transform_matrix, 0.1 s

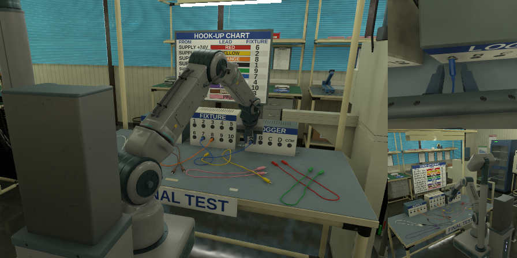R 732 -233 62, 52 -2 -86, -4 -100 0, 28. Base. Camera -499 -311 466, 93 26 -28, 27 -96 0
matrix: 0.856 -0.039 0.515 0.732 -0.034 -0.999 -0.019 -0.233 0.515 -0.001 -0.857 0.062; gripper: 0.028
base: 0.000 0.000 0.000

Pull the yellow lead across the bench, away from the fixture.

matrix: 0.864 0.018 0.503 0.710 0.016 -1.000 0.009 -0.230 0.503 0.000 -0.864 0.083
